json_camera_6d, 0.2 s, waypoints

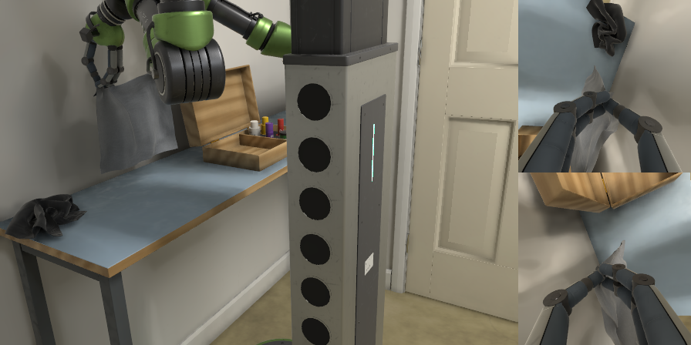R -261 -267 1257, -13 86 50, 66 45 -60, 0, tips 0 -10 145, 12 1 145, -12 2 147. L -365 -211 1106, -20 89 41, -92 -31 23, 0, tips 0 6 145, 12 -1 145, -12 -5 147. Base. Camera 443, -4 -94 -33
{"right": {"position": [-0.261, -0.267, 1.257], "rotation": [0.739, -0.252, 0.625, 0.661, 0.450, -0.601], "gripper": 0.000, "thumb": [0.000, -0.010, 0.145], "index": [0.012, 0.001, 0.145], "middle": [-0.012, 0.002, 0.147]}, "left": {"position": [-0.365, -0.211, 1.106], "rotation": [-0.329, 0.328, -0.885, -0.922, -0.313, 0.227], "gripper": 0.000, "thumb": [0.000, 0.006, 0.145], "index": [0.012, -0.001, 0.145], "middle": [-0.012, -0.005, 0.147]}, "base": [0.000, 0.000, 0.000]}

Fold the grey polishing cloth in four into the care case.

{"right": {"position": [-0.261, -0.267, 1.257], "rotation": [0.739, -0.252, 0.625, 0.661, 0.450, -0.601], "gripper": 0.000, "thumb": [0.000, 0.010, 0.134], "index": [0.012, -0.012, 0.138], "middle": [-0.012, -0.015, 0.138]}, "left": {"position": [-0.365, -0.211, 1.106], "rotation": [-0.329, 0.328, -0.885, -0.922, -0.313, 0.227], "gripper": 0.000, "thumb": [0.000, -0.014, 0.134], "index": [0.012, 0.011, 0.138], "middle": [-0.012, 0.013, 0.138]}, "base": [0.000, 0.000, 0.000]}
